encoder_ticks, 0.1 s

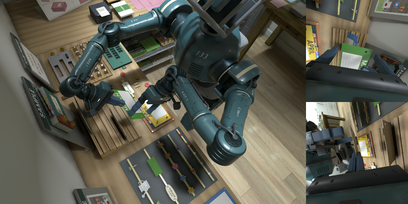R joints 89 7 -84 49 -44 109 -28, 453 9 232, -69 36 -63, 67 -1 -74, 1. L joints 107 31 -97 137 60 -92 17, 401 80 222, 67 0 -74, 74 0 67, 110. Torso joints 370. Base. Camera 609 367 936, -33 -37 -87, -83 55 9
3064,2133,1094,2609,1543,3287,1732,1,3263,2404,941,3608,2734,1000,2236,110,370,0,0,2048

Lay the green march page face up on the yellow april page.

3064,2133,1094,2608,1543,3287,1731,0,3253,2408,926,3598,2712,1013,2221,110,370,0,0,2048
